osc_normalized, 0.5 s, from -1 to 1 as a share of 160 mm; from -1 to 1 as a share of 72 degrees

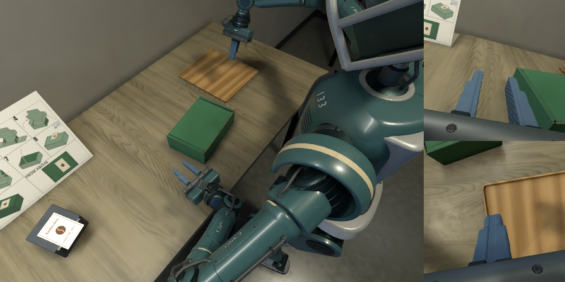R 546 -266 189, 0 37 -93, 100 0 0, 0. L 409 245 131, 98 -15 -10, -14 -99 5, 30. Base. Camera 78 517 863, 35 -46 -81, -82 -58 -2

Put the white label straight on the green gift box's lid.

[0.000, 0.000, 0.000, 0.000, 0.000, 0.000, 1.00, 0.000, 0.000, 0.000, 0.000, 0.000, 0.000, 0.45, 0.000, 0.074, -0.017]
